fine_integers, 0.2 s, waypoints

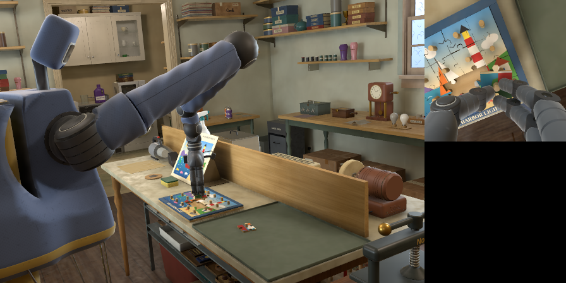R 640 43 103, 0 -1 -100, -61 -79 1, 0, tips 0 -12 176, 15 14 178, -15 7 177. Base. Camera -372 -1386 656, 60 78 -20, 78 -62 -8
64007,4258,10289,29660,-10114,6,5,0,-1180,17618,1517,1440,17832,-1517,711,17682,0,0,0

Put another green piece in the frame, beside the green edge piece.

65428,7514,5370,31049,-4432,15,0,0,-831,17492,1517,899,17655,-1517,782,17657,-1,6,-2
